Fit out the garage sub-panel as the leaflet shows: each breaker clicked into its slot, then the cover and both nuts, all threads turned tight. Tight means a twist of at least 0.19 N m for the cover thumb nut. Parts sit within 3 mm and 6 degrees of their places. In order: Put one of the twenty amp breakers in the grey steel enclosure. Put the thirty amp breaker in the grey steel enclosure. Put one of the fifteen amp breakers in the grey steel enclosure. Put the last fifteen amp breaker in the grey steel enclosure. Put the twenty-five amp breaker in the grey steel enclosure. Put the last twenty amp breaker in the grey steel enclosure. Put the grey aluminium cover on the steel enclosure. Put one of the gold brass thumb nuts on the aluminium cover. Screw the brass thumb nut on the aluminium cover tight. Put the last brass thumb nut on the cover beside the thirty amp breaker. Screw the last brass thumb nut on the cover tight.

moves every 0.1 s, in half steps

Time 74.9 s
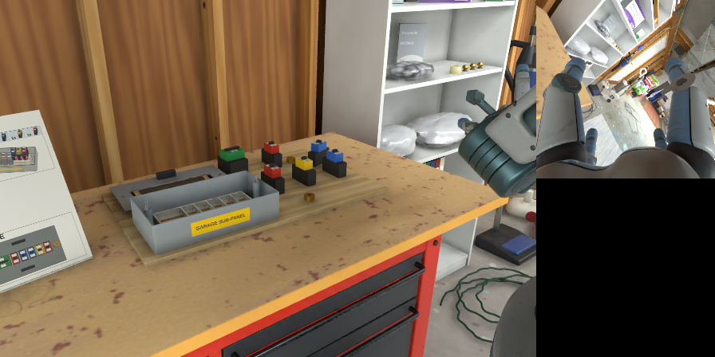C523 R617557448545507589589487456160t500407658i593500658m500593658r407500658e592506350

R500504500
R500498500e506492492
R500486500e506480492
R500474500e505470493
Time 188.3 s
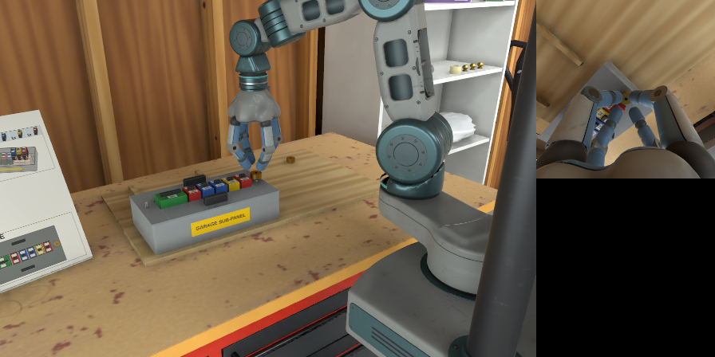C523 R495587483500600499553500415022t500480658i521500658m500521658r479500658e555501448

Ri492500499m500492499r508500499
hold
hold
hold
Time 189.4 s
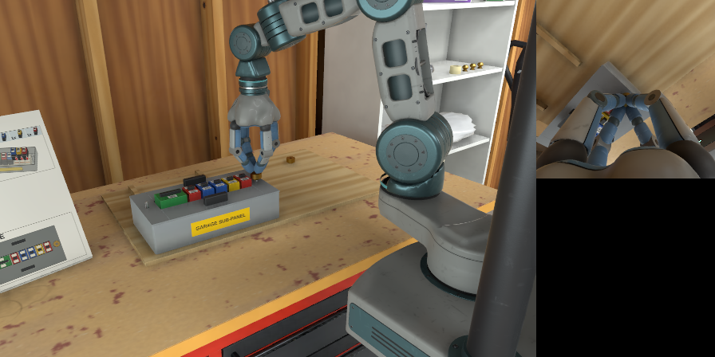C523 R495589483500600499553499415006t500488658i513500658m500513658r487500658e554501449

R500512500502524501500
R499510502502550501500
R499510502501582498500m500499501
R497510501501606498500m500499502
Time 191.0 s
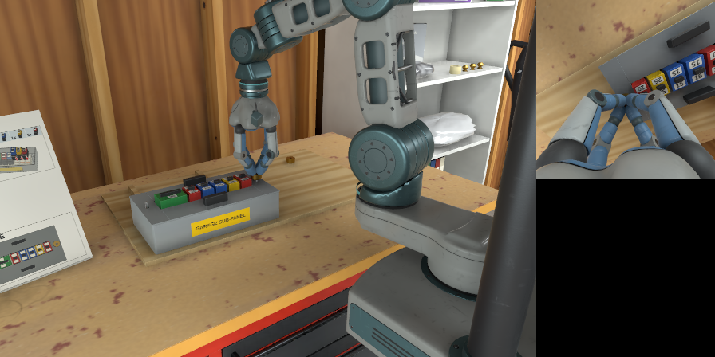C523 R496590483500600501432500573004t500488657i513500658m500512657r488500658e546500439

R498510503499618502500t500501501i499500499m500500501r501500499
R498510503500618500500t500501502m500500502
R498510503500620500500
R500510500500620500500t500503500
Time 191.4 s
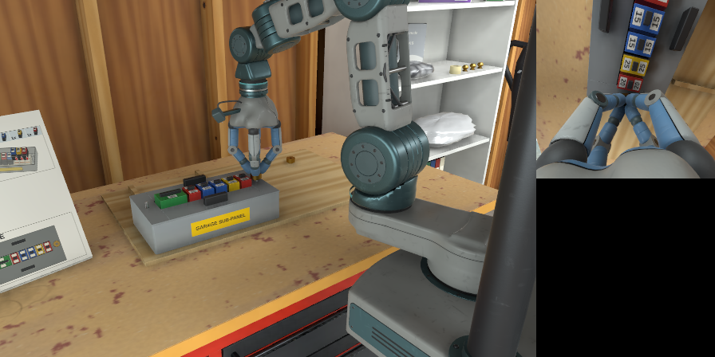C523 R495590483500600500512500599004t500487659i513500658m500510657r487500658e543500436

R499512502500620500500t500503498m500503502
R499512502500620500500t500504496m500504502
R499512502500618500500
R500512500500618500500t500501499m500502500
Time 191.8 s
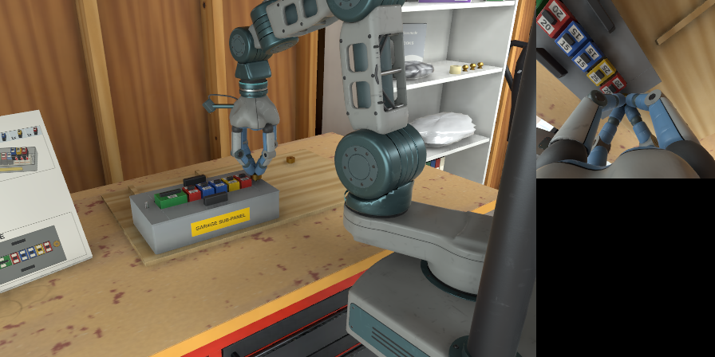C523 R495590483500600500584500555004t500487658i513500658m500510658r486500658e540501433

R500512500500620500500t500502499m500503500
R500512500500616500500t500503498m500504500
R500510500499594502500t500504498m500504501
R500510500500568500500t500505498m500505503r504500499
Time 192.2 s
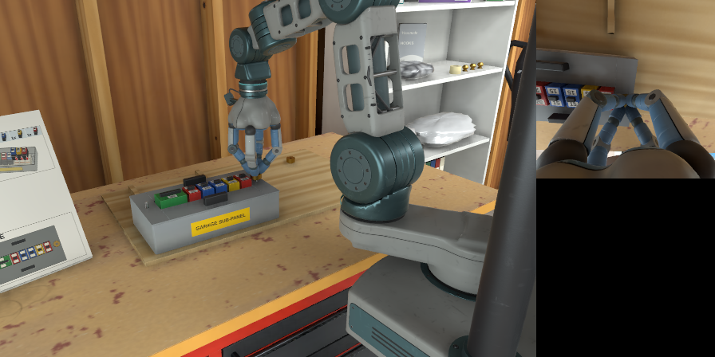C523 R495590483500600500598500478004t500488657i513500658m500512656r487500658e537501430

R500508500500538500500m500503504r506500499
hold
R500510500500504500500
Rt500501500m500501501r503500498
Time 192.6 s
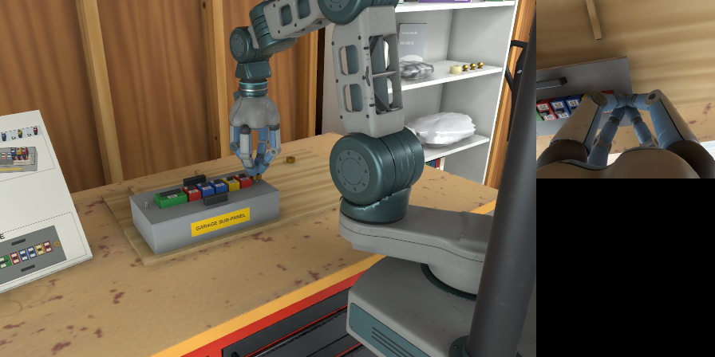C523 R495590483500600500593500462004t500488658i513500658m500511658r487500659e537501430

Rr503500497
R500510500r501500497
R500504500t500501499i499500500m500502500r502500498
R500496500500496500500m500503501r502500499
R500496500500476500500r502500500
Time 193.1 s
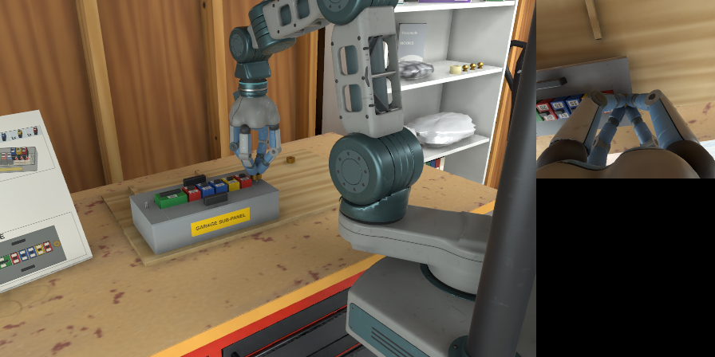C523 R495589483500600500593499463005t500488658i513500658m500513658r487500657e537501430

R500498500500452500500m500499500
R500502500500422500500
R500502500500400500500
R500502500499390502500
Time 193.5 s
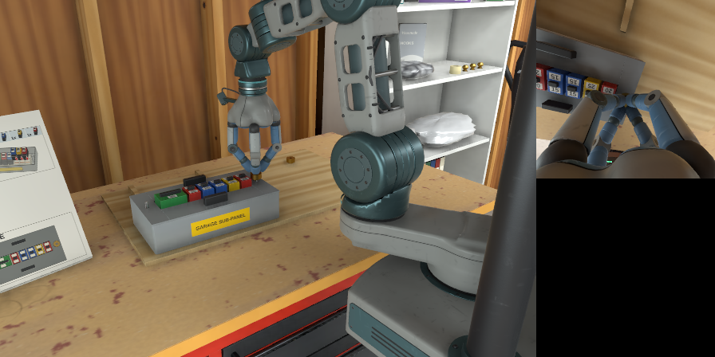C523 R495589483501600500599499515005t500488657i513500658m500513658r487500658e539501431

R500502500499388502500
R502504501500386500500
R500502500500386500500
R500502500500388500500
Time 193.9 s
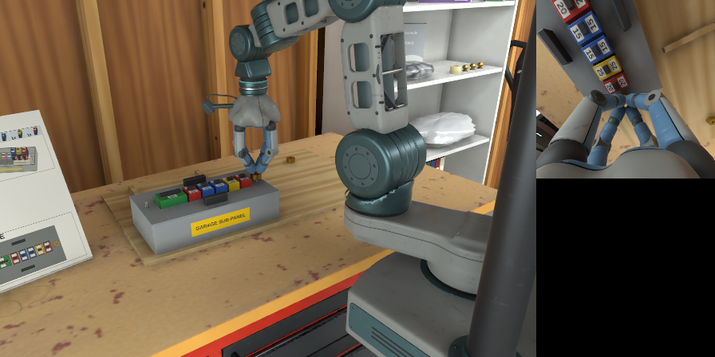C523 R495589483500600500564500577005t500488657i513500658m500513658r487500658e542500433

R502502501500388500500
R500504500498388499500
R500504500498388499500
R500502500500388500500
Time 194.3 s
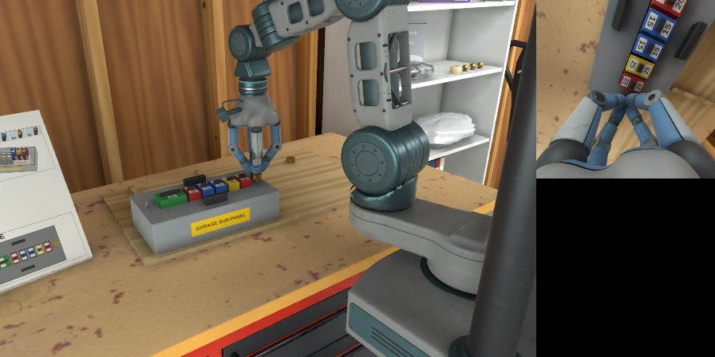C523 R495589483500600500476500597005t500488657i513500658m500513658r487500658e544500437

R500502500500386500500
R500502500500386500500
R500502500498388499500
R500502500498388499500
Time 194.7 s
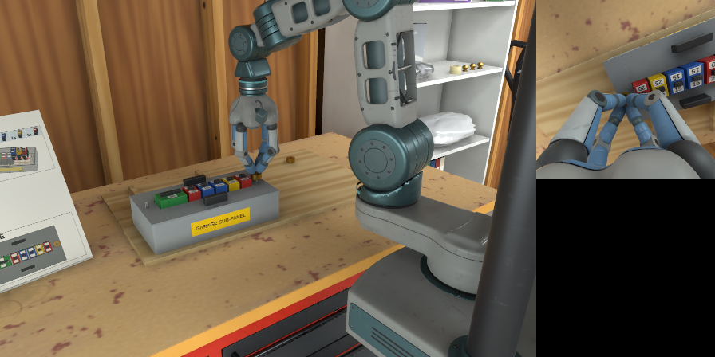C523 R495589483500600500412500547005t500488657i513500658m500513658r487500658e547500440

R500504500500388500500
R500504500500388500500
R500502500500386500500
R500502500500386500500
